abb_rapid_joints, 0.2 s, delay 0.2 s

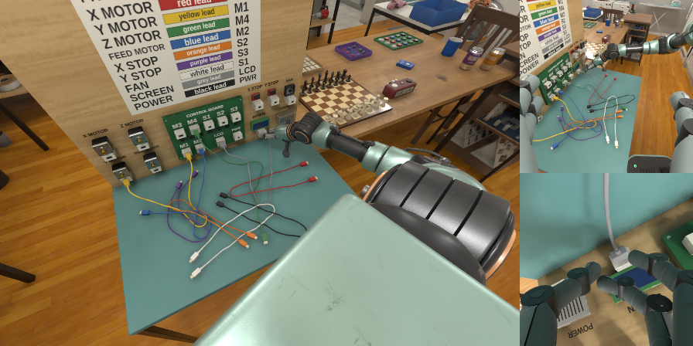R joints -9 56 95 38 -40 -37, 549 -541 84, 70 -15 -70, 50 79 34, 10, tips 0 -14 145, 12 30 146, -12 -3 139. L joints -15 146 116 45 66 148, 430 127 495, 0 -96 -29, -100 0 0, 126, tips 0 75 145, 12 -74 147, -12 -74 147. Torso joints 731. Base. Camera 107 -53 687, 45 -42 -78, -68 -73 0
T_ROB_R: MoveAbsJ [-9.1,56.2,95.0,37.6,-40.4,-36.6], vmax, fine, tool0;
T_ROB_R: g_MoveTo 10.0;
T_ROB_R: Set_thumb [0.0,-13.6,145.5];
T_ROB_R: Set_index [11.5,29.6,146.5];
T_ROB_R: Set_middle [-11.5,-2.6,139.2];
T_ROB_L: MoveAbsJ [-14.9,146.3,116.5,44.6,66.0,147.5], vmax, fine, tool0;
T_ROB_L: g_MoveTo 126.1;
T_ROB_L: Set_thumb [0.0,75.1,145.5];
T_ROB_L: Set_index [11.5,-74.1,146.5];
T_ROB_L: Set_middle [-11.5,-74.1,146.5];
Set_torso [731.5];
Set_base [0.0,0.0,0.0];

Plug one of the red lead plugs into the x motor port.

T_ROB_R: MoveAbsJ [-14.2,51.0,110.0,8.3,-67.7,2.0], vmax, fine, tool0;
T_ROB_R: g_MoveTo 9.9;
T_ROB_R: Set_index [11.5,29.7,146.4];
T_ROB_R: Set_middle [-11.5,-2.0,139.3];
T_ROB_L: MoveAbsJ [-14.8,146.3,116.5,44.5,66.0,147.6], vmax, fine, tool0;
Set_base [0.0,-0.1,0.0];
